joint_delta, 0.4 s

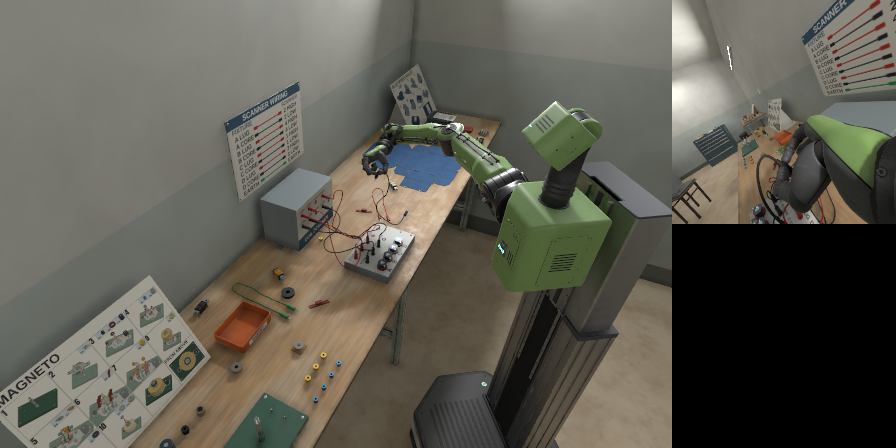R joints -27 90 44 98 135, 344 -544 264, -5 89 -46, 99 12 13, 0, tips 19 35 106, 20 56 108, 7 46 62, -10 44 55. Torso joints 694. Base. Camera 645 751 1059, -9 -79 -61, -99 12 -1

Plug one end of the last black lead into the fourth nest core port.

R412501451534512499t501512494i501489493m500500501r500499501 B500500500
